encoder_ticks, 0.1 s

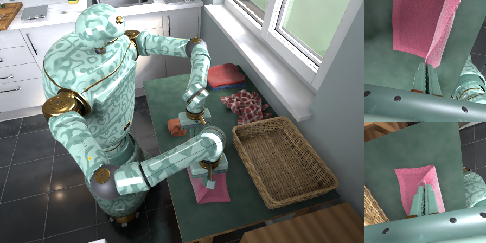R joints 100 37 -76 81 -140 125 58, 608 -232 117, 0 0 -100, -86 -52 0, 3. L joints 111 3 -93 83 131 -108 55, 507 -47 109, -1 0 -100, -86 -52 0, 3. Torso joints 195. Base. Camera 677 -641 840, -24 65 -72, 94 33 -2
3191,2464,1185,2969,457,3473,2711,3,3311,2083,995,2988,3535,822,2671,3,195,0,0,2048

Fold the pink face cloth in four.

3161,2391,1186,2860,444,3416,2703,0,3257,2103,1003,2940,3477,823,2607,2,194,0,0,2048
